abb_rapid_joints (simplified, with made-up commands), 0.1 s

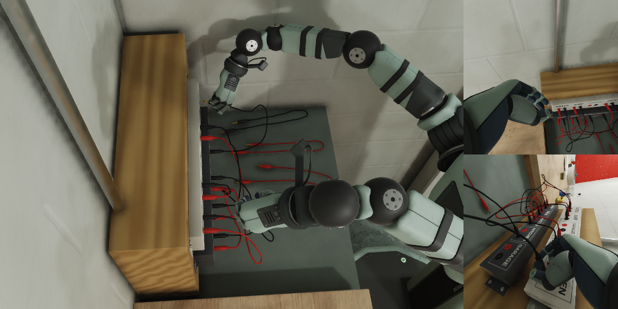R joints 121 40 5 47 -38 -53 -97, 647 -414 266, 55 -11 -83, 12 99 -5, 1, tips 14 30 90, 15 48 91, 6 38 53, -9 36 47. L joints 154 -1 34 49 31 -62 29, 586 26 587, 4 -61 -79, -92 -33 20, 9, tips 13 -29 105, 18 -50 105, 3 -50 105, -10 -51 102. Torso joints 752. Base. Camera 639 380 1363, -2 -50 -87, -100 6 -1
T_ROB_R: MoveAbsJ [121.4,39.7,4.5,47.3,-37.8,-53.0,-97.3], v10, fine, tool0;
T_ROB_R: g_MoveTo 0.9;
T_ROB_R: Set_thumb [14.3,29.6,89.7];
T_ROB_R: Set_index [15.3,48.3,91.2];
T_ROB_R: Set_middle [5.6,37.9,52.5];
T_ROB_R: Set_ring [-8.5,36.0,46.6];
T_ROB_L: MoveAbsJ [153.7,-0.8,33.7,49.2,30.7,-62.3,28.5], v10, fine, tool0;
T_ROB_L: g_MoveTo 8.5;
T_ROB_L: Set_thumb [12.8,-28.8,104.5];
T_ROB_L: Set_index [17.7,-50.0,105.1];
T_ROB_L: Set_middle [3.5,-49.8,105.2];
T_ROB_L: Set_ring [-10.5,-50.6,102.3];
Set_torso [751.7];
Set_base [0.0,0.0,0.0];

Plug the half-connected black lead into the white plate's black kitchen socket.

T_ROB_R: MoveAbsJ [120.7,39.7,5.1,46.5,-37.7,-53.0,-97.3], v40, fine, tool0;
T_ROB_R: g_MoveTo 0.0;
T_ROB_R: Set_thumb [15.3,35.6,86.7];
T_ROB_R: Set_index [16.3,42.3,87.2];
T_ROB_R: Set_middle [5.7,38.0,52.5];
T_ROB_R: Set_ring [-8.5,36.0,46.5];
T_ROB_L: MoveAbsJ [153.8,-0.8,33.7,49.3,30.7,-62.3,28.5], v10, fine, tool0;
T_ROB_L: g_MoveTo 8.9;
T_ROB_L: Set_thumb [12.8,-28.4,104.6];
T_ROB_L: Set_index [17.6,-50.6,105.5];
T_ROB_L: Set_middle [3.5,-50.0,105.3];
T_ROB_L: Set_ring [-10.5,-51.2,102.3];
Set_base [0.2,0.0,0.0];
